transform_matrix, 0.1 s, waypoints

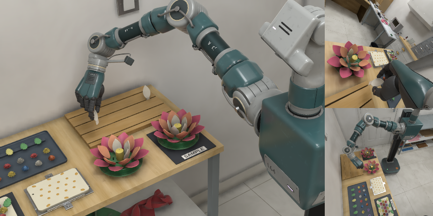R 385 -607 132, 10 -3 -99, 65 76 4, 15, tips 15 26 124, 16 67 125, 7 45 64, -10 42 58, -22 41 52. Base. Camera 659 681 1035, -30 -76 -57, -91 40 -5
matrix: -0.754 0.649 0.101 0.385 0.650 0.759 -0.032 -0.607 -0.097 0.042 -0.994 0.132; gripper: 0.015; thumb: 0.015 0.026 0.124; index: 0.016 0.067 0.125; middle: 0.007 0.045 0.064; ring: -0.010 0.042 0.058; little: -0.022 0.041 0.052
base: 0.000 0.000 0.000

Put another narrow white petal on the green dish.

matrix: -0.919 0.384 0.093 0.382 0.387 0.922 0.014 -0.577 -0.080 0.049 -0.996 0.132; gripper: 0.000; thumb: 0.016 0.033 0.123; index: 0.017 0.061 0.123; little: -0.021 0.040 0.053
